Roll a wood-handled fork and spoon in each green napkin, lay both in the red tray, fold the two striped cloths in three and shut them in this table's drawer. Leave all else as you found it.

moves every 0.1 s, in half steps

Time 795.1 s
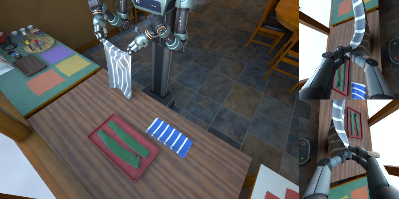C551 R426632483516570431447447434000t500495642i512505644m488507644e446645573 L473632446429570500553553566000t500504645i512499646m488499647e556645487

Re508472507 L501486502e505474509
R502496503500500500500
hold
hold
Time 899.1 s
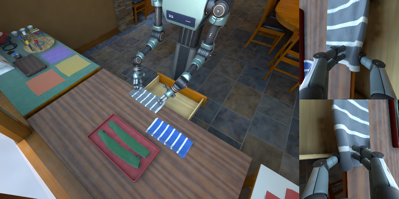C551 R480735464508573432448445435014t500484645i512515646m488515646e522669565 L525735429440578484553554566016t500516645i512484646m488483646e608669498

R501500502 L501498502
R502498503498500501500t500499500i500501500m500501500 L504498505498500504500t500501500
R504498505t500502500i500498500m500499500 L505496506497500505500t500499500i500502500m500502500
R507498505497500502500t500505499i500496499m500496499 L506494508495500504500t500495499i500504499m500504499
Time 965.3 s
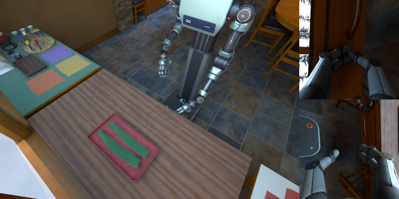C551 R534728499500576435449444435050t500466646i512533647m488533647e578648593 L552757412418545465531587539000t500508644i512495646m488500642e633669471

hold
Lm500492504
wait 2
L493496488
L493496485
L493496485
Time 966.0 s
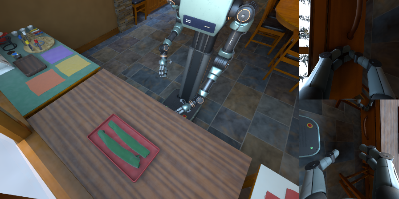C551 R534728499500576435449444435050t500466646i512533647m488533647e578648593 L552757412418545465531587539000t500508644i512495646m488500642e632669470

L493496485
L494496487497498500500t500501500
hold
L495496491
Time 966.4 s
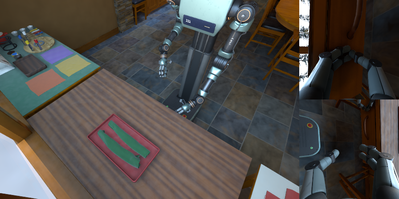C551 R534728499500576435449444435050t500466646i512533647m488533647e578648593 L552757411418545464531587539000t500508644i512495646m488500642e632669470

hold
Lt500499500
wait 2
L494496489500502500500
L493496488
hold
L493496488
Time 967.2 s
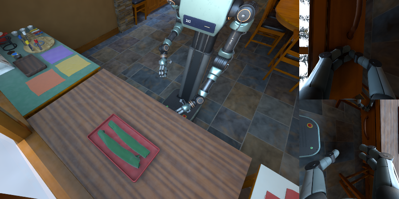C551 R534728499500576435449444435050t500466646i512533647m488533647e578648593 L551757411418546465532587539000t500508644i512495646m488500642e632669470

L493496488
hold
hold
L493496488
L490496487500500503500
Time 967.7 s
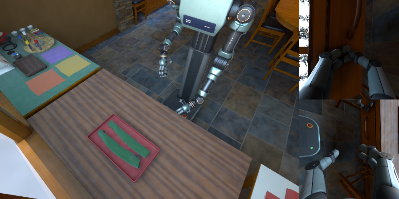C551 R534728499500576435449444435050t500466646i512533647m488533647e578648593 L551757411418546465532587539000t500508644i512495646m488500642e631669469

L489496486
hold
L490496485
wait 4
L497496492
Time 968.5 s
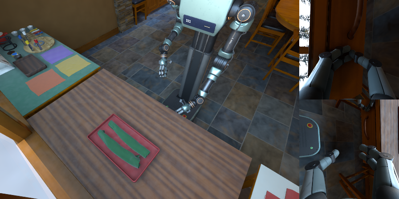C551 R534728499500576435449444435050t500466646i512533647m488533647e578648593 L551757411418545465531587539000t500508644i512495646m488501642e631669469

L503494500t500500499
L508492507t500502500i500499500m500489504
L513492513t500506501i500497500m500487504
L516492518t500507501i500495500m500488503
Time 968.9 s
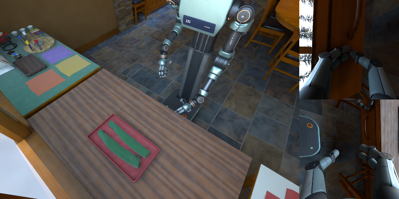C551 R534728498500576435449444435050t500466646i512533647m488533647e578648593 L552756412418545465531587539000t500510644i512494646m488493645e634669472

Rt500498500i500502500m500502500 L519494521502502499500t500508502i500492501m500489502
L519494521503502498500t500505501m500494501
Rt500496500i500504500m500504500 L518492519505500496500t500505500i500493500m500494500
L518490519505500496500t500503500m500497500
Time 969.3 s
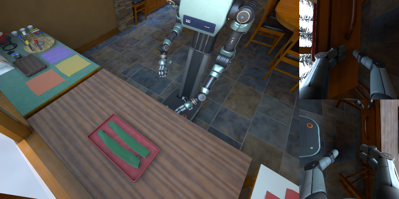C551 R534728498500576435449444435055t500463646i512535647m488535647e578648593 L557755416419547466533585541017t500518645i512486647m488482647e638669477

Rt500496500i500504500m500504500 L518490519505500496500t500504500i500494500m500496500
Rt500497500i500504500m500504500 L521488519505500496500i500495500
Rt500496500i500504500m500504500 L521486519505500496500t500505500i500494500m500496499
Ri500504500m500504500 L519486518505500496500i500495500m500496499
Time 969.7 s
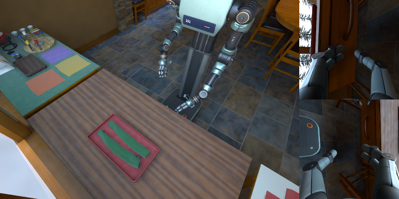C551 R534728499500576435449444435063t500459645i512539647m488539647e578648593 L561752421420551468535583544027t500523645i512480646m488479647e644669484

Rt500496500i500504500m500504500 L519486518505500496500t500504500i500495500m500496500
Rt500496500i500504500m500504500 L518486519506500495500t500505500i500495500m500495500
Rt500496500i500504500m500504500 L518484519506500495500i500495500m500496500
Rt500496500i500504500m500504500 L516484518505500496500t500505500i500494500m500495500
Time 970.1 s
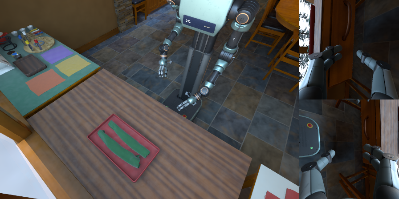C551 R534728499500576435449444435072t500455646i512544647m488544647e578648593 L564750424422555470538580547037t500528645i512474647m488474647e648668489

Rt500496500i500504500m500504500 L519484518505500496500i500495500m500496500
Rt500496500i500504500m500504500 L519486518505500496500t500506500i500494500m500494500
Rt500496500i500504500m500504500 L519486518505500496500t500504500
L516486518505500496500t500506500i500494500m500493500
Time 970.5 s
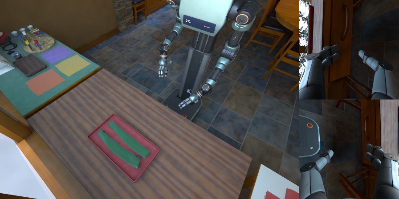C551 R534728499500576435449444435080t500451646i512548647m488548647e578648593 L568747428423558472540577550048t500533645i512468647m488468647e652666494

Rt500497500i500504500m500504500 L516486518505500496500i500496500m500496500
Rt500497500 L516486518505500496500t500506500i500493500m500493500
Rt500497500i500503500m500503500 L518486516505500496500i500496500m500496500
Rt500497500i500503500m500503500 L516486518t500507500i500493500m500493500
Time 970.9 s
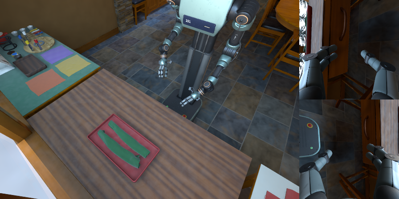C551 R534728499500576435449444435087t500447646i512551647m488551647e578648593 L572744432425561474542574552060t500539645i512462647m488462647e656664498

Rt500497500i500503500m500503500 L516486518503500498500t500504500i500496500m500496500
Rt500497500i500504500m500504500 L518486519505500496500t500507500i500493500m500493500
Rt500497500 L516486518505500496500t500503500i500496500m500496500
Rt500497500i500503500m500504500 L516486518503500498500t500507500i500493500m500493500
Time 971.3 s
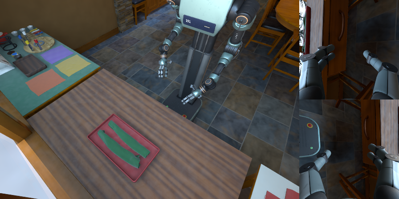C551 R534728499500576435449444435094t500444646i512555647m488555647e578648593 L575742436427563476544572554072t500545645i512456647m488456647e660662502

Rt500497500i500503500 L515486516503498498500t500503500i500496500m500497500
Rt500496500i500504500m500503500 L516486518505498496500t500507500i500493500m500493500
Rm500503500 L516486518505500496500t500503500i500496500m500497500
Rt500496500i500503500m500504500 L516486518503500498500t500508500i500493500m500492500
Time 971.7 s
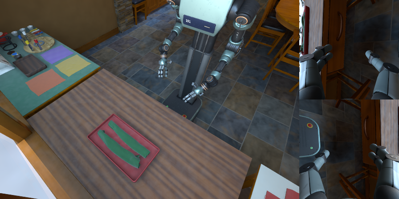C551 R534728499500576435449444435101t500440646i512559647m488559647e578648593 L579739439428566477545569557084t500551645i512450647m488450647e663660505

Ri500503500 L515486516503500498500t500503500i500497500m500497500
Rt500497500i500503500m500503500 L515486516505500496500t500508500i500493500m500492500
Rt500497500i500504500m500503500 L515486516503500495500t500502500i500498500m500498500
Rt500497500m500503500 L515484516505500496500t500508500i500492500m500492500
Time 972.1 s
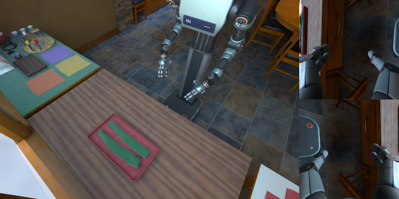C551 R534728499500576435449444435109t500436646i512562647m488562647e578648593 L582736443430569479547566559096t500557645i512444647m488444647e666657508

Rt500497500i500504500m500504500 L516484518505500496500t500502500i500498500m500498500
Rt500497500 L516486518t500508500i500492500m500492500
Rt500497500i500503500m500503500 L515486516503500498500t500502500i500497500m500498500
Rt500497500i500503500m500503500 L515486516505500496500t500508500i500491500m500492500
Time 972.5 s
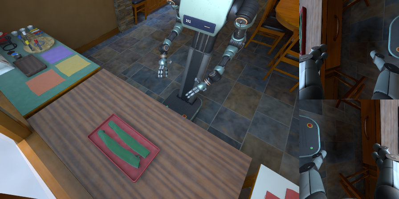C551 R534728499500576435449444435117t500432646i512566647m488566647e578648593 L586733446432571481548563560108t500563645i512438647m488438647e669654512

L515486516505500496500
hold
L502496503
hold
